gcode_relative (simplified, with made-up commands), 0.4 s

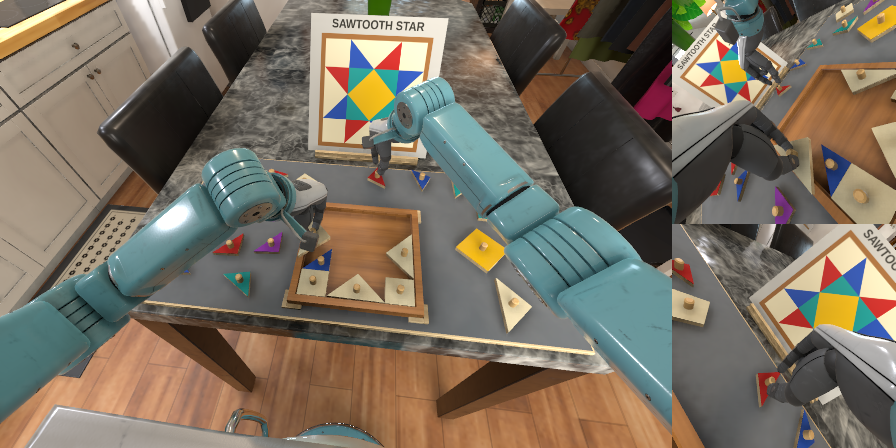R 653 -16 977, 0 0 -100, 94 35 0, 10, tips 15 29 125, 15 65 126, 6 43 74. L 450 96 984, 2 -1 -100, -94 33 -2, 1, tips 15 -35 123, 17 -56 125, 7 -44 63. Base. Camera 124 9 1417, 62 8 -78, 13 -99 0

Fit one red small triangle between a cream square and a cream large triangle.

T1 G91 G1 X6.3 Y-2.7 Z-5.6 A0.2 B0.3 C-0.3 S10.1
T2 G91 G1 X0.2 Y-5.6 Z-0.3 A0.1 B-0.1 C0.7 S0.1
